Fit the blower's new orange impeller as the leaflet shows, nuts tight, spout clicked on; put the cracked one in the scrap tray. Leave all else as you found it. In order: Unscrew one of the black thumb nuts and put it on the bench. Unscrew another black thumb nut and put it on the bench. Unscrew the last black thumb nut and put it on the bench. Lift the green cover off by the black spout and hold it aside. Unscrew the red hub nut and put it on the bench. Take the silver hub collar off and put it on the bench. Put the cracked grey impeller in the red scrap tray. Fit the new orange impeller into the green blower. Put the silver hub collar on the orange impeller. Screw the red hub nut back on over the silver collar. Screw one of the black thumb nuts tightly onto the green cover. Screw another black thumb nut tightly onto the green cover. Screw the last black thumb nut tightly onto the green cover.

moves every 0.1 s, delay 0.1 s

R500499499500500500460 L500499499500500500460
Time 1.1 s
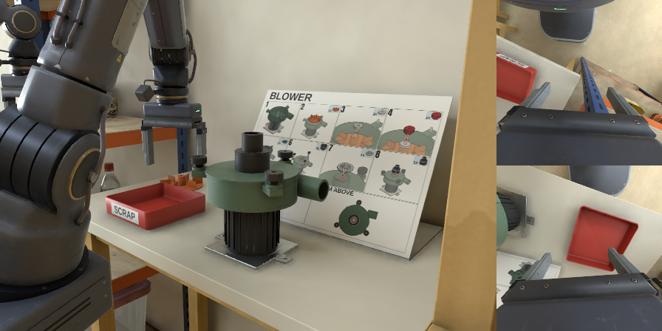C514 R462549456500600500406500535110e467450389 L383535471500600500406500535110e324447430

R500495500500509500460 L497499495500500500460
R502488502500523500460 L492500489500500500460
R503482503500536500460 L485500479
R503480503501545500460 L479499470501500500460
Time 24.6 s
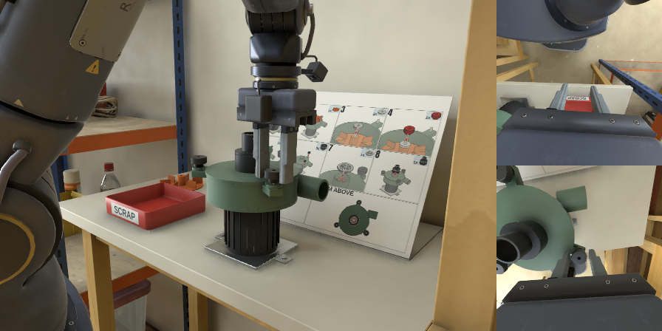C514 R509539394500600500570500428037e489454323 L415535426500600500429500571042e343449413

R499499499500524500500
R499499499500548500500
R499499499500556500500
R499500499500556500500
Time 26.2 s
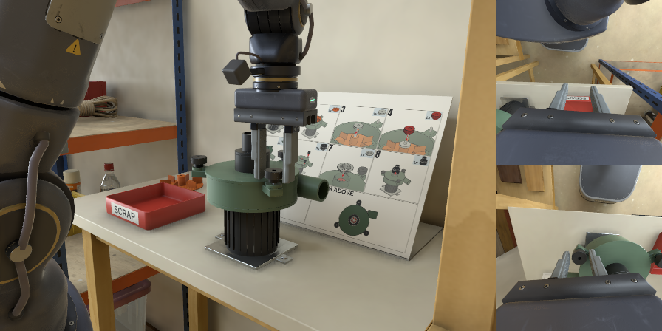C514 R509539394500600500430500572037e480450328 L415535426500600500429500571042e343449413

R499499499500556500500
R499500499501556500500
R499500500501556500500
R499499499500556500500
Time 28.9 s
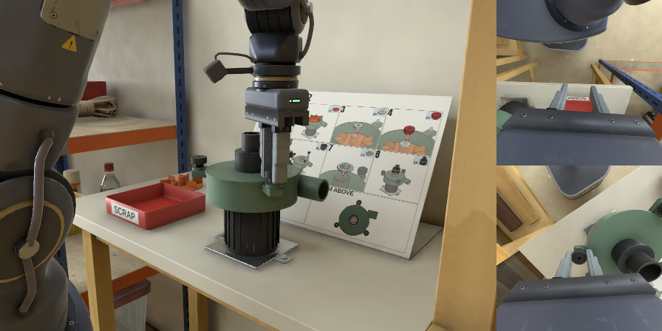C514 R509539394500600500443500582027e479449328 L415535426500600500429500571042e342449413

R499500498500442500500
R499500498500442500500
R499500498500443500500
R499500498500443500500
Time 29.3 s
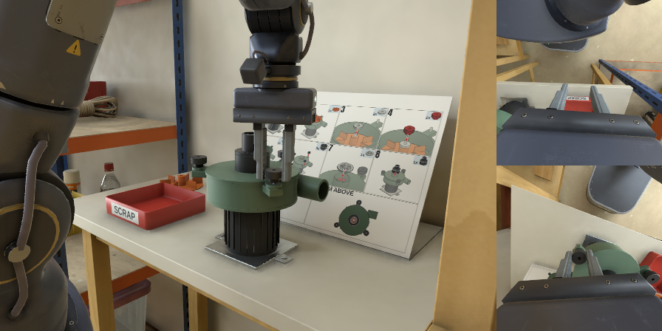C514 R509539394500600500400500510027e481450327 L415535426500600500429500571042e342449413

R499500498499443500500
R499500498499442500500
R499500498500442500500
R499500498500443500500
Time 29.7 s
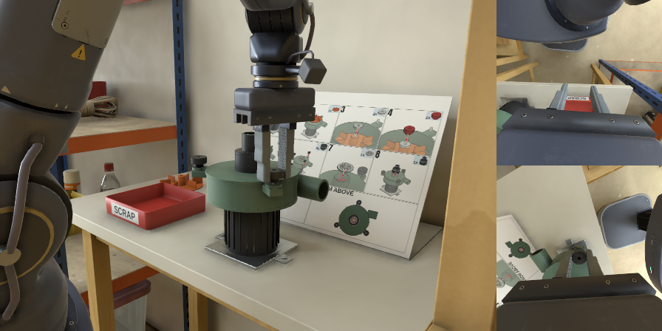C514 R509539394500600501427500432027e483451326 L415535426500600500429500571042e342449413

R499500498499442500500
R499500498500442499500
R499500498500444499500e508504495
R499500498499444500500
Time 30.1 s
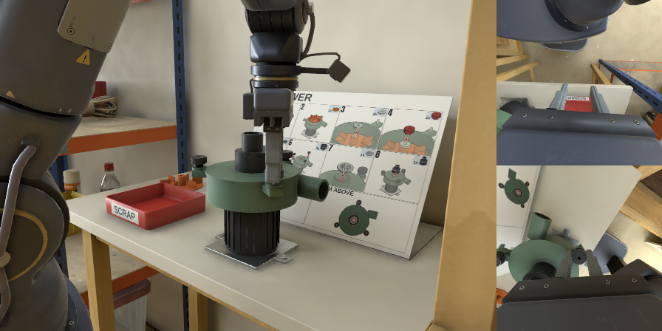C514 R509539394500600500504500400027e486452324 L415535426500600500429500571042e342449413

R499499498499442500500
R499499498500447500510
R499499498500466500500
hold
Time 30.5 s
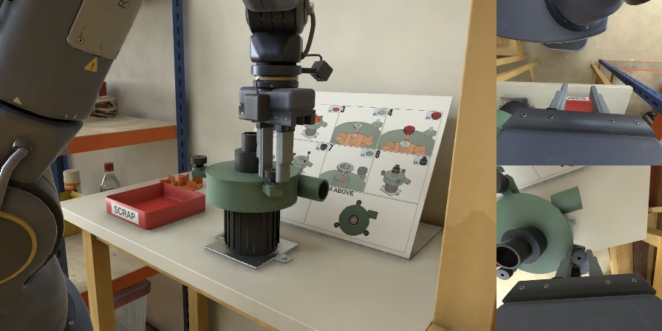C514 R509539394500600501568500427035e488454323 L415535426500600500429500571042e342449413

hold
hold
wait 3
R499500500
hold
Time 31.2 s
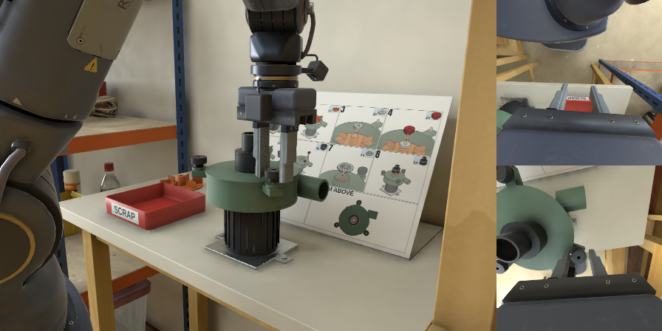C514 R509539394500600500569500428037e488454323 L415535426500600500429500571042e343449413

hold
hold
R499499500500523500500
R499499500500547500500
R500499499500556500500
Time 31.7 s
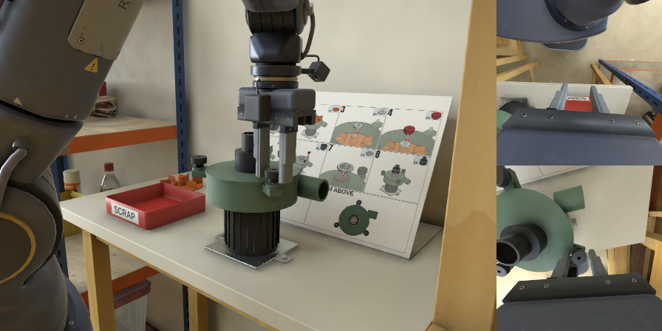C514 R509539394500600500550500413037e487453324 L415535426500600500429500571042e343449413

R500499499500555500500
R499499499500556500500
R499499500500558500500
R499499499500558500500
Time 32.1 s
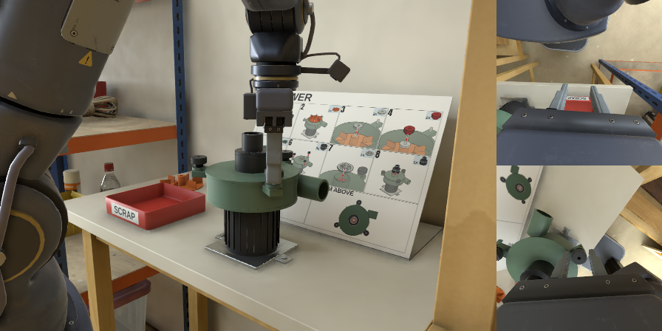C514 R509539394500600500469500405037e485452325 L415535426500600500429500571042e343449413

R499499499500557500500
R499500499500556500500
R500500499500557500500
R499499499500556500500
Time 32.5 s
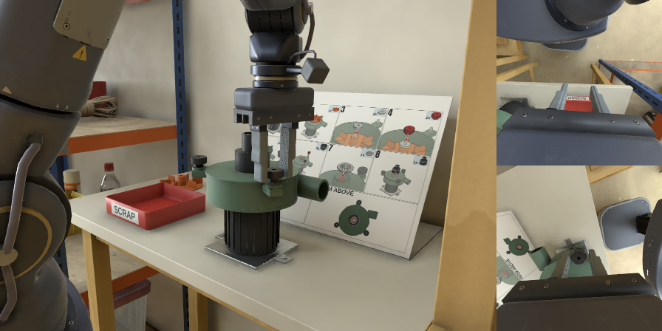C514 R509539394500600500407500462037e483451326 L415535426500600500429500571042e343449413

R499499500500556500500
R499499500500556500500
R500499499500557500500
R499499499500557500500
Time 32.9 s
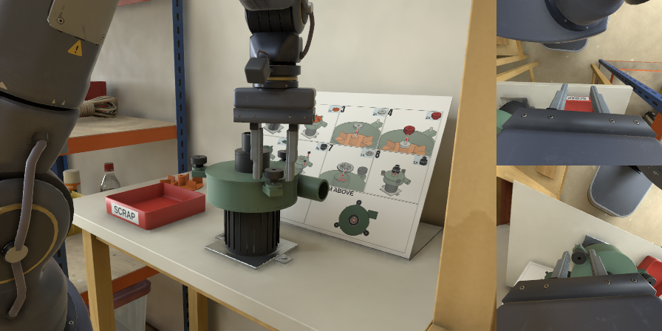C514 R509539394500600500411500546037e481450328 L415535426500600500429500571042e343449413

R499500499500556500500
R499500499500557500500
R499499499500557500500
R499499500500556500500
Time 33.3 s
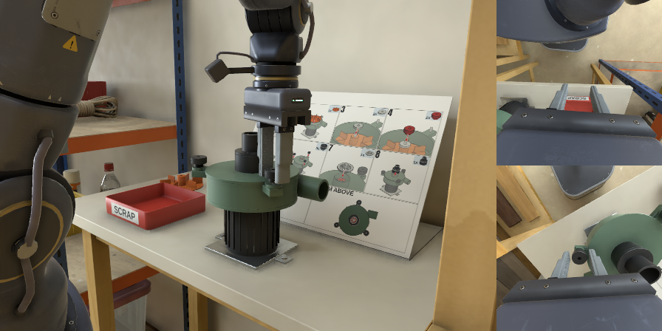C514 R509539394500600500477500597037e479449329 L415535426500600500429500571042e343449413

R500499500500555499500
R500500499500557499500
R499500499501552500463
R499499499501533500500
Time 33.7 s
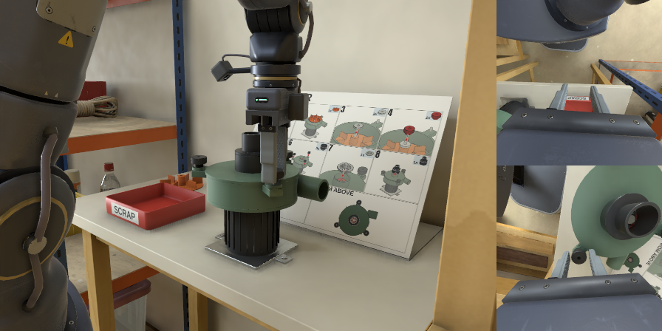C514 R509539394500600500557500582037e476448331 L415535426500600500429500571042e343449413

R500499499500511500500
hold
hold
hold
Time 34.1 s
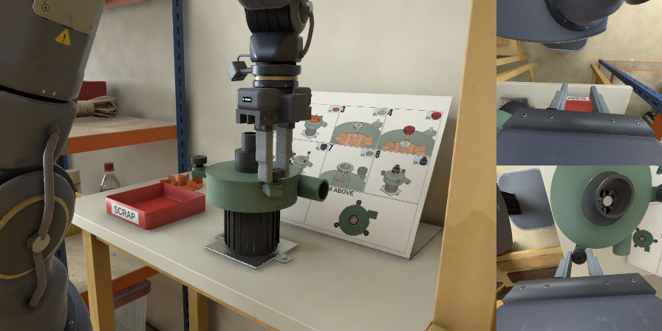C514 R509539394500600500572500569027e476448331 L415535426500600500429500571042e343449413

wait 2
R499500499500476500500
R499499499500452500500
R499500499500443500500
R499500499500443500500
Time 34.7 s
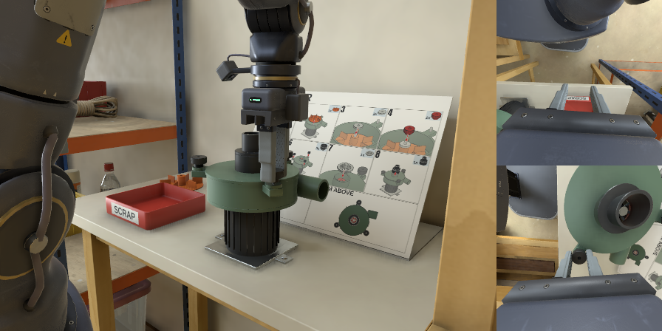C514 R509539394500600500534500594027e478448330 L415535426500600500429500571042e343449413

R499500499500443500500
R499500499500444500500
R499499499500444500500
R499499499500444500500
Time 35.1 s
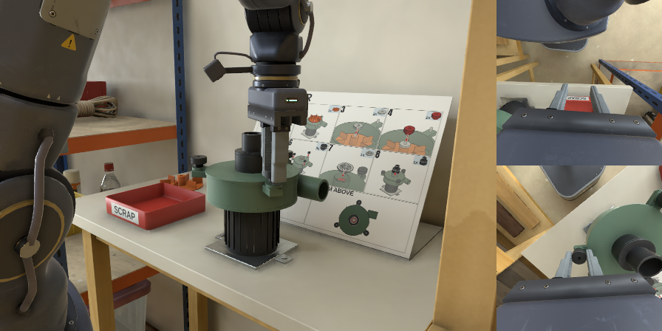C514 R509539394500600500450500587027e479449328 L415535426500600500429500571042e343449413

R499500499500444500500
R499500499500444500500
R499500499500443500500
R499500499500444500500
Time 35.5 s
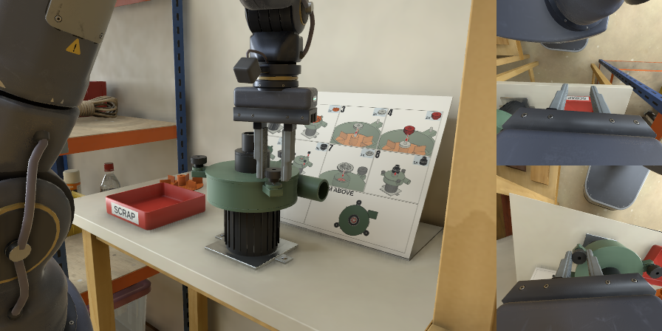C514 R509539394500600500402500519027e481450327 L415535426500600500429500571042e343449413

R499500499500445500500
R499499499500444500500
R499500499500444499500
R499499499500444499500
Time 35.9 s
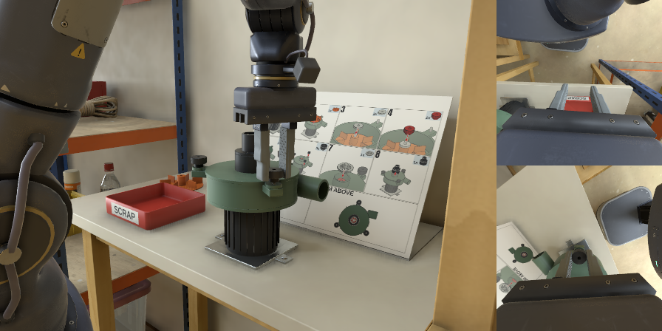C514 R509539394500600500421500438027e483451326 L415535426500600500429500571042e343449413

R499499499500445500500
R499499499500444500500e508505496
R499498499500444500500
R499498499500444500500
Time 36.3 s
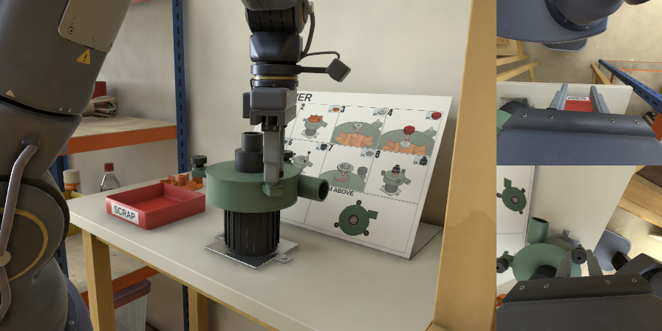C514 R509539394500600500495500400027e486453324 L415535426500600500429500571042e342449413

R499497499500444500500
R499498499500448500500
R500499500500468500500
R499499500500489500500
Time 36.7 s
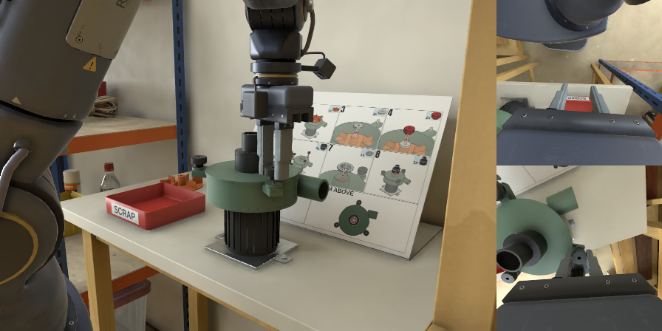C514 R509538394500600500567500426027e488454323 L415535426500600500429500571042e343449413

hold
R499499499
R500498499
R500492499
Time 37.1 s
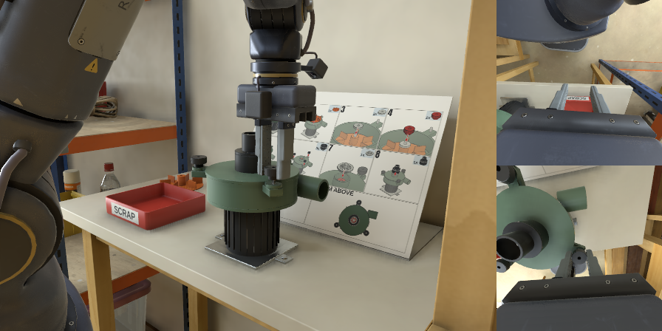C514 R509538394500600500570500428027e488454323 L415535426500600500429500571042e343449413

R501486499500503500500
R511486495500520500500
R523491492500538500500
R531504489500547500500
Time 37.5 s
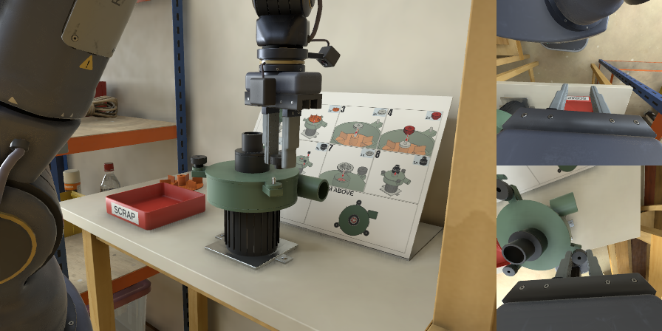C514 R515533392500600500546500411027e487453322 L415535426500600500429500571042e343449413

R532516489500549499500
R531524489500551499500
R528527491500550499500
R525530492500550500500
